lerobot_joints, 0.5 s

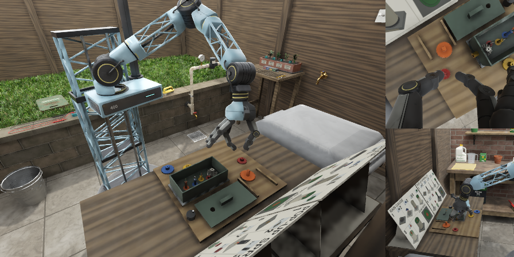R joints -68 59 -66 105 55 44 117, 728 203 964, 25 -22 -94, -71 -71 -3, 25, tips 0 -25 176, 30 125 157, 0 23 178, -30 125 157. Torso joints 546. Camera 1068 -360 1434, -63 57 -52, 69 73 -3
{"j1.pos": -68.0, "j2.pos": 59.4, "j3.pos": -65.9, "j4.pos": 104.9, "j5.pos": 54.7, "j6.pos": 43.6, "j7.pos": 117.0, "grip.pos": 16, "thumb_x.pos": 0.0, "thumb_y.pos": -25.2, "thumb_z.pos": 175.8, "index_x.pos": 30.3, "index_y.pos": 124.6, "index_z.pos": 156.6, "middle_x.pos": 0.0, "middle_y.pos": 23.1, "middle_z.pos": 178.3, "ring_x.pos": -30.3, "ring_y.pos": 124.6, "ring_z.pos": 156.5, "t1.pos": 546.0}

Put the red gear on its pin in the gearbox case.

{"j1.pos": -67.9, "j2.pos": 65.4, "j3.pos": -65.7, "j4.pos": 101.2, "j5.pos": 55.9, "j6.pos": 46.7, "j7.pos": 128.4, "grip.pos": 16, "thumb_x.pos": 0.0, "thumb_y.pos": -25.1, "thumb_z.pos": 175.7, "index_x.pos": 30.3, "index_y.pos": 124.6, "index_z.pos": 156.6, "middle_x.pos": 0.0, "middle_y.pos": 23.9, "middle_z.pos": 178.3, "ring_x.pos": -30.3, "ring_y.pos": 124.7, "ring_z.pos": 156.5, "t1.pos": 545.3}
